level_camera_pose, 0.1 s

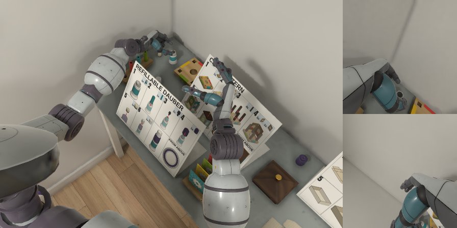R 104 772 636, -67 -7 74, 74 -17 66, 119, tips 21 -13 152, 30 130 154, 6 130 155. L -9 1086 1081, 81 59 -2, -2 0 -100, 31, tips 22 -23 153, 22 -93 155, 8 -54 93. Base. Camera 1191, 0 85 53, 100 0 0
R526693409433493574574483566119t500500500i500500500m500500500 L498772520581559498498500400031t500500500i500500500m500500500 B500500500

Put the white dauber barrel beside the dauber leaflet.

L498773520581558499498500400031i499500500
